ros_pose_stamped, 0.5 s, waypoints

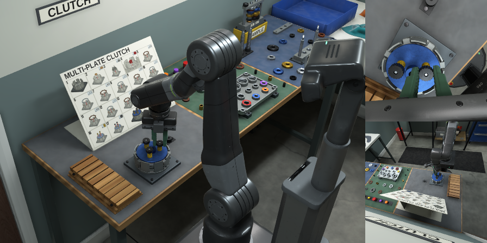R 423 -73 960, 0 0 -100, -77 -64 0, 23. Base. Camera -395 713 1945, 53 -58 -62, -73 -69 2
pose: {position: {x: 0.4234, y: -0.0728, z: 0.9603}, orientation: {x: 0.906, y: -0.424, z: 0.001, w: 0.001}}
gripper: {position: 0.0231}
base: {forward: 0.0000, left: 0.0000, turn_left: 0.000}

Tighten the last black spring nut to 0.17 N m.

pose: {position: {x: 0.4228, y: -0.0733, z: 0.9603}, orientation: {x: 0.799, y: -0.601, z: 0.001, w: 0.001}}
gripper: {position: 0.0000}
base: {forward: 0.0000, left: -0.0001, turn_left: 0.000}
